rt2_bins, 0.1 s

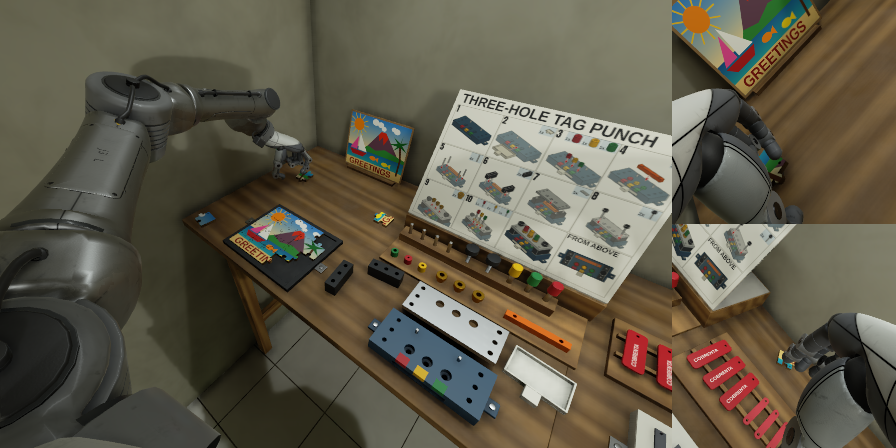R 479 -427 1049, 0 0 -100, 99 14 0, 104, tips 9 -10 133, 25 112 135, 7 113 135, -11 113 131. L 756 518 885, -2 -2 -100, -85 52 1, 30, tips 14 -18 123, 16 -83 124, 7 -47 80, -11 -43 71. Base. Head 28 42. Camera 129 39 1385, 66 35 -67, 47 -88 0

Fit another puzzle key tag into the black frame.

0 128 128 128 128 128 128 0 128 128 128 128 128 128 128 128 128 128 128 128 137 133 128 128 128 153 180 128 128 128 128 128 128 128 128 128 128 128 128 128 128 128 128 128
